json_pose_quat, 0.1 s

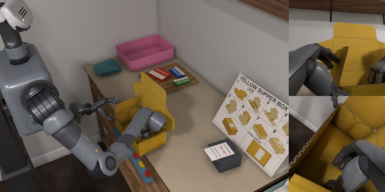R 487 -85 19, 0 -2 -100, 3 100 -2, 34, tips 17 22 123, 26 72 124, 6 73 124, -15 73 121. L 411 102 101, 61 -64 -46, -72 -20 -67, 70, tips 17 -5 124, 28 -93 125, 6 -89 124, -16 -89 121. Base. Camera 38 -1065 1123, 34 72 -61, 88 -46 -6
{"right": {"position": [0.487, -0.085, 0.019], "rotation": [0.000, -0.015, -1.000, 0.010], "gripper": 0.034, "thumb": [0.017, 0.022, 0.123], "index": [0.026, 0.072, 0.124], "middle": [0.006, 0.073, 0.124], "ring": [-0.015, 0.073, 0.121]}, "left": {"position": [0.411, 0.102, 0.101], "rotation": [0.011, -0.577, 0.632, -0.517], "gripper": 0.070, "thumb": [0.017, -0.005, 0.124], "index": [0.028, -0.093, 0.125], "middle": [0.006, -0.089, 0.124], "ring": [-0.016, -0.089, 0.121]}, "base": [0.000, 0.000, 0.000]}

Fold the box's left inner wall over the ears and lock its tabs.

{"right": {"position": [0.487, -0.087, 0.007], "rotation": [0.004, -0.016, -1.000, 0.021], "gripper": 0.037, "index": [0.027, 0.079, 0.126], "middle": [0.006, 0.072, 0.125], "ring": [-0.015, 0.073, 0.120]}, "left": {"position": [0.416, 0.085, 0.101], "rotation": [0.026, -0.562, 0.680, -0.471], "gripper": 0.069, "thumb": [0.017, -0.005, 0.123], "index": [0.028, -0.091, 0.125], "ring": [-0.017, -0.089, 0.121]}, "base": [0.000, 0.000, -0.001]}
